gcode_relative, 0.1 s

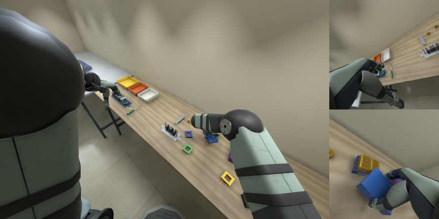R 582 -185 77, 0 0 -100, 40 -92 0, 53, tips 13 6 105, 20 72 105, 5 72 105, -9 35 49. L 460 322 379, 0 0 -100, -100 0 0, 81, tips 13 10 103, 18 -89 104, 3 -89 105, -11 -90 102. Base. Camera 135 19 684, 71 15 -69, 21 -98 0

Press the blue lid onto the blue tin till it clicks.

T1 G91 G1 X14.8 Y-6.8 Z-0.1 A0.0 B0.1 C6.1 S38.2
T1 M100 (thumb) -0.6 1.0 -0.8
T2 G91 G1 X0.4 Y-0.3 Z-0.1
